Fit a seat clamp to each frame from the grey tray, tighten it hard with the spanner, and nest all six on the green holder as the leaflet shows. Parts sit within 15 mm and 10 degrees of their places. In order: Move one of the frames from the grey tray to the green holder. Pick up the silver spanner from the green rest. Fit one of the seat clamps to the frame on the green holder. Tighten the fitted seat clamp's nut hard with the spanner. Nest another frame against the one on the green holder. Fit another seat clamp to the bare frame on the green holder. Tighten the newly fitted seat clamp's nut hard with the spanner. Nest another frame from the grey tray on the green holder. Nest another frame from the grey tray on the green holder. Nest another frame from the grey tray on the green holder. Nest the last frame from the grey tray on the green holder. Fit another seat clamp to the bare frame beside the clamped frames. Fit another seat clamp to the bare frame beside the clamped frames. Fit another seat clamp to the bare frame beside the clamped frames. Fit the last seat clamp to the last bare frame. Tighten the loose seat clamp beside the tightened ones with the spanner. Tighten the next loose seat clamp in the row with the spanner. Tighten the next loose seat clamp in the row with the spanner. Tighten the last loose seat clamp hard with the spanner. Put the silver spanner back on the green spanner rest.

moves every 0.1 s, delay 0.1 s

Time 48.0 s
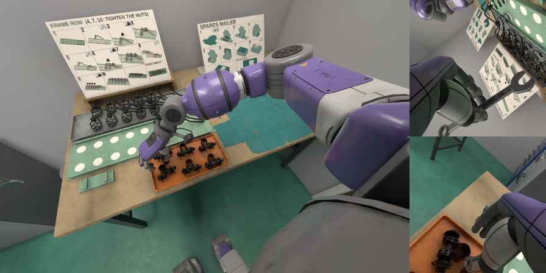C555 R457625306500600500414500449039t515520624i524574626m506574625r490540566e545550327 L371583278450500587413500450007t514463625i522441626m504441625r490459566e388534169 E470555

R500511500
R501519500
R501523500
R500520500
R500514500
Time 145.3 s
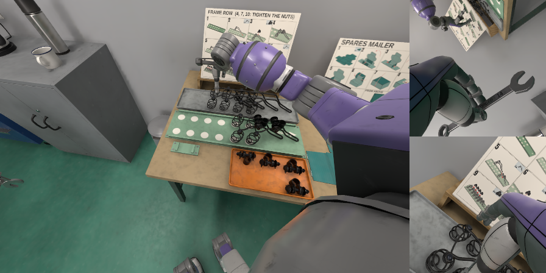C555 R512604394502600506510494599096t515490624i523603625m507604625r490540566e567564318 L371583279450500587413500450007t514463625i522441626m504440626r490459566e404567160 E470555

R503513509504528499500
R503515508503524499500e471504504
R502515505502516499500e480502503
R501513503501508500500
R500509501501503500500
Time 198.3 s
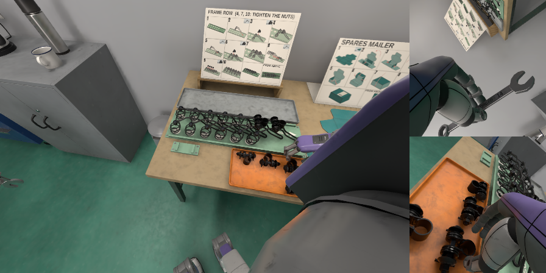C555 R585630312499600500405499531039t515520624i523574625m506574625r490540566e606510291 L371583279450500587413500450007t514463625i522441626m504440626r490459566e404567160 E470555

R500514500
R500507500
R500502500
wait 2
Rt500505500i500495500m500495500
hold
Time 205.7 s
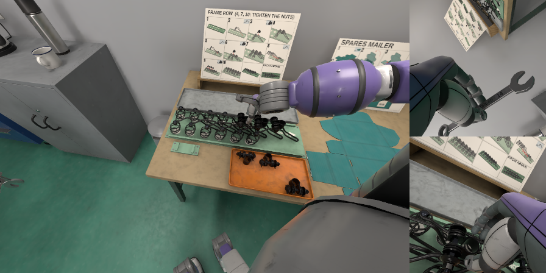C555 R543612351491599504534499594034t515522624i524571626m506571625r490541566e604535299 L371583279450500587413500450007t514463625i522441626m504440626r490459566e404567160 E470555

R483492506491489494500
R482498506491489495500
R487500504494492497500
hold
R499499500
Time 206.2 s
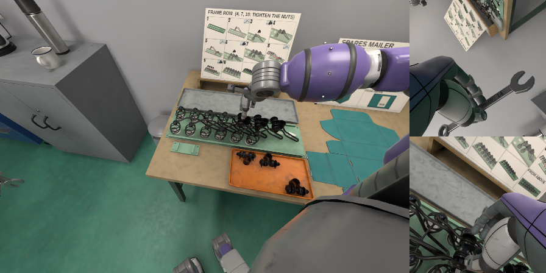C555 R537608352498600492519509598034t515522624i524571626m506571625r490541566e600535304 L371583279450500587413500450007t514463625i522441626m504440626r490459566e404567160 E470555

R500499500500500500500
hold
R500501500t500502500i500498500m500499500
R500504500t501503500
R500508500t501514497i499493498m500494498r500500499
R500511500t500502500i500498500m500498500r500500501
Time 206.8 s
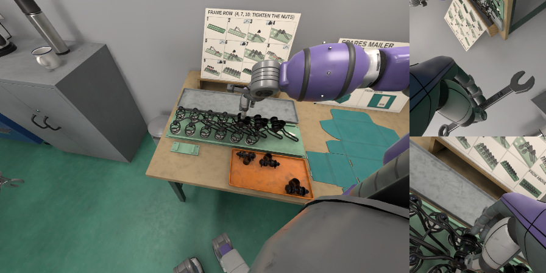C555 R536608352498600492519509598032t515523624i524570626m506571625r490541566e599535304 L371583279450500587413500450007t514463625i522441626m504440626r490459566e404567160 E470555

R500512500t501510498i500494499m500495499r500500499
R500512500t500495501i501502501m500501501r500500501
R500511500t500496501
R501512500t500494501i500504501
R501515499t500494502i500505501m501503502
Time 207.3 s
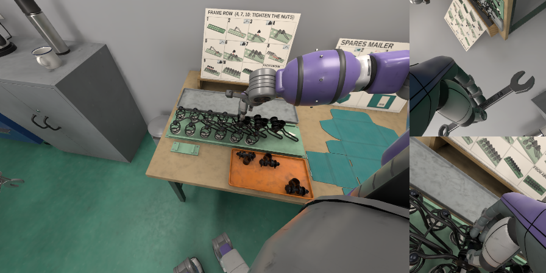C555 R536613353498600492519508598020t515530623i524564625m506566624r490541566e598536306 L371583279450500587413500450007t514463625i522441626m504440626r490459566e404567160 E470555

R501515499t500493502i500506501m501504502
Rt500493502i500507501
R501512498498499499500t500492502i500508502m501505503
R501507498t500491502i500509502m501506503
R501500499t500490502i501510502m501507503
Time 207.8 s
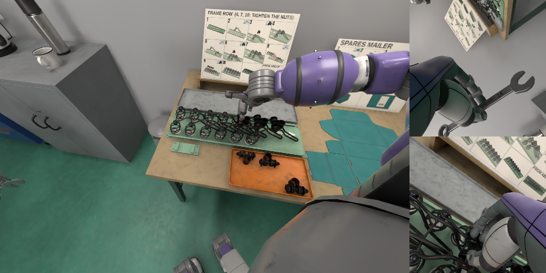C555 R536613354498600493519507598020t515530623i523564624m506565624r490541566e598537306 L371583280450500587413500450007t514463625i522441626m504440626r490459566e404567161 E470555

R501491499t500491502m502506503
R501486500i501509501m502506502
R501486500t500498500i500502500m501503500
R500492500t500504499i500496500m499498499
Rt500506499i499494500m499496499
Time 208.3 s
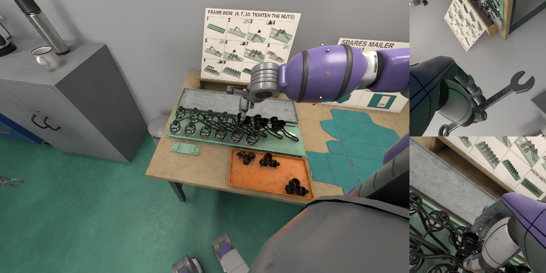C555 R536609352499600491519509598039t515519626i524574626m508572627r490541566e599535304 L371583279450500587413500450007t514463625i522441626m504440626r490459566e404567160 E470555

Ri500496499
Ri500498499
Rm500499499
B501502494
B503506482
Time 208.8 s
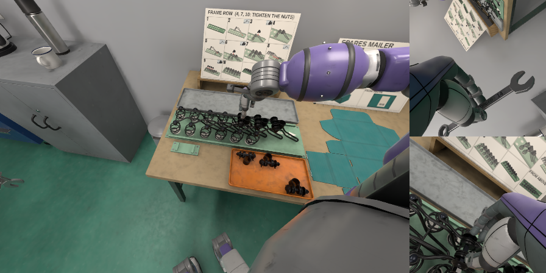C555 R536608353499600491519509598028t515525625i524568625m507568625r490541566e599535304 L371583279450500587413500450007t514463625i522441626m504440626r490459566e404567160 E470555

B506511467
B508516453
B510520441
B512522431
B514524426
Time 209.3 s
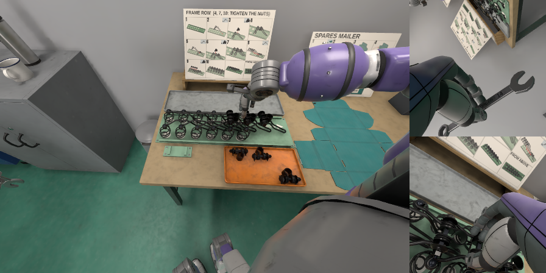C555 R536608353499600491519509598028t515525625i524568625m507568625r490541566e598535307 L371583279450500587413500450007t514463625i522441626m504440626r490459566e407567158 E470555

B515525424
B514524426
B513523429
B511520437
B509517448
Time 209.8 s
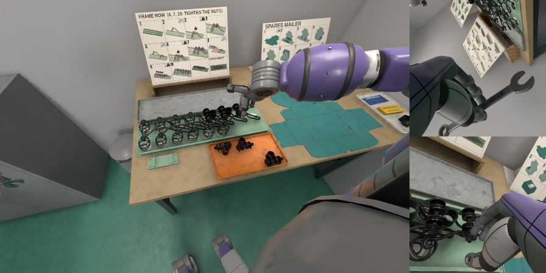C555 R537608353499600491519509598028t515525625i524568625m507568625r490541566e599535306 L371583280450500587413500450007t514463625i522441626m504440626r490459566e407567158 E470555

B507513459
B505508475
B502504488
B500504490
B499508480
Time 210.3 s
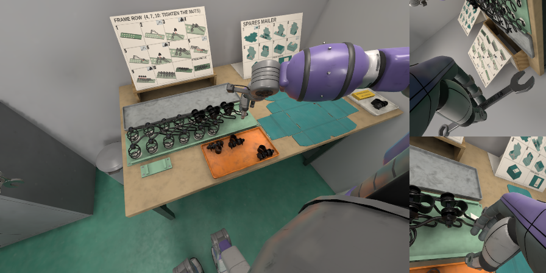C555 R537608353499600491519509598028t515525625i524568625m507568625r490541566e600535304 L371583279450500587413500450007t514463625i522441626m504440626r490459566e405567160 E470555

B499514464
B499519450
B500523439
B500527430
B500528426
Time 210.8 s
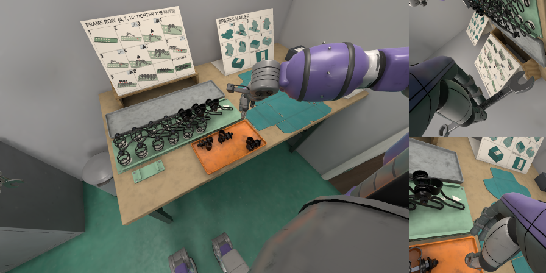C555 R536608353499600491519509598028t515525625i524568625m507568625r490541566e598535307 L371583279450500587413500450007t514463625i522441626m504440626r490459566e407567159 E470555

B499529425
B499528427
B500527430
B500523439
B500518450
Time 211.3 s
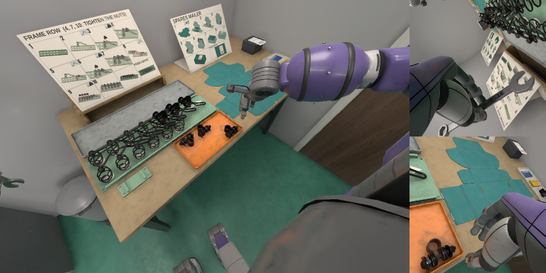C555 R536608353499600491519509598028t515525625i524568625m507568625r490541566e599535307 L371583280450500587413500450007t514463625i522441626m504440626r490459566e407567159 E470555

B499513464
B499508479
hold
hold
hold
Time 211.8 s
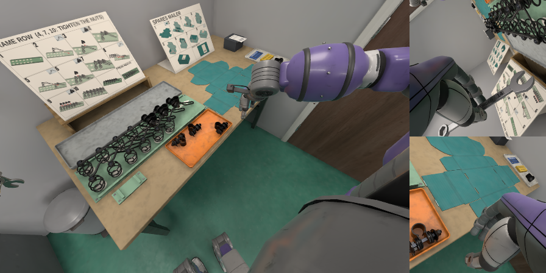C555 R537608353499600491519509598028t515525625i524568625m507568625r490541566e600535304 L371583280450500587413500450007t514463625i522441626m504440626r490459566e404567161 E470555

hold
hold
R499499500500497500500t500499499i500501500m500502500
R497498501500492500500t500495499i500505500m500506500
R495498502500485501500t500495500
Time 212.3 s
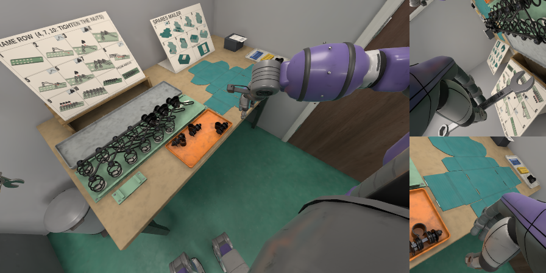C555 R536608353499600491516509598029t515525624i524569625m507569625r490541566e600535304 L371583279450500587413500450007t514463625i522441626m504440626r490459566e404567160 E470555

R493499502501478501500
R491500503501472501500
R490499503501469502500
R490499503500469502500
R490499503500469502500
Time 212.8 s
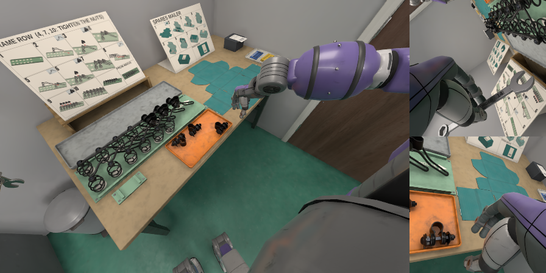C555 R532608354501600492476508597039t515520625i524573625m507574625r490541566e602534301 L371583279450500587413500450007t514463625i522441626m504440626r490459566e404567160 E470555

R490500504501468502500
R490500504501468502500
R490500503501469501500
R490500503501468501500
R489500503501468502500
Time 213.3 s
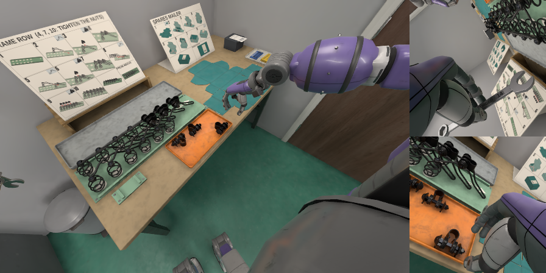C555 R527607356503600494424506564039t515520625i524573625m507574625r490541566e602534302 L371583279450500587413500450007t514463625i522441626m504440626r490459566e404567160 E470555

R490500503501468502500
R490501503501468501500e484502516
R489502503501467501500e481503518
R489503504500468501500e478505519
R490505503500468501500
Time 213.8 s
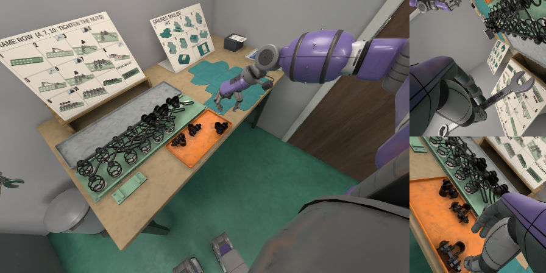C555 R521608358503600497401503512039t515520625i524573625m507574625r490541566e595536309 L371583279450500587413500450007t514463625i522441626m504440626r490459566e404567160 E470555

R490505503501468502500
R490508503501468502500
R489513503501468501500
R490517503501469501500
R492525503501473501500
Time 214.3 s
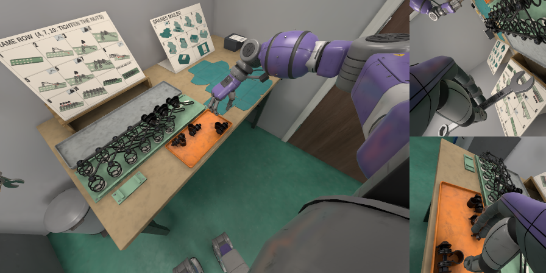C555 R516613359501600499410500456039t515520625i524573625m507574625r490541566e581542318 L371583279450500587413500450007t514463625i522441626m504440626r490459566e404567160 E470555

R493530503500479500500e464515512
R496527501500488500500
R498519501501495500500
R501510500
hold
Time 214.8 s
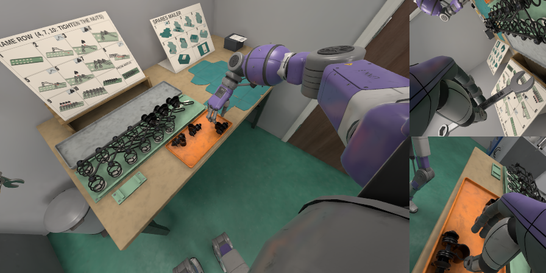C555 R513625360500600500425500434039t515520625i524573625m507574625r490541566e566549323 L371583279450500587413500450007t514463625i522441626m504440626r490459566e404567160 E470555

hold
hold
R500505500
R500511500
R500519500500499500500
R500523500
